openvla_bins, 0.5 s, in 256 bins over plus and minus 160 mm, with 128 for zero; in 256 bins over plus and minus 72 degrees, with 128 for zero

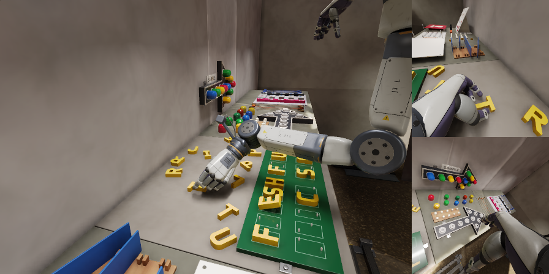R 486 -408 932, 3 94 34, -25 -33 91, 96, tips 15 -12 123, 21 106 124, 4 106 125, -13 107 122, -28 104 102. L -22 142 726, -59 64 49, 36 -33 87, 17, tips 15 -24 124, 15 -70 125, 6 -43 73, -10 -40 64, -22 -40 58. Base. Camera 413, -3 -94 -34

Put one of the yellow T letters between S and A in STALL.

128 128 128 128 128 128 255 128 128 128 128 128 128 128 128 128 128 128 128 128 128 128 127 113 123 126 140 125 46 128 128 128 128 128 128 128 127 129 128 128 129 128 128 128 128 128 128
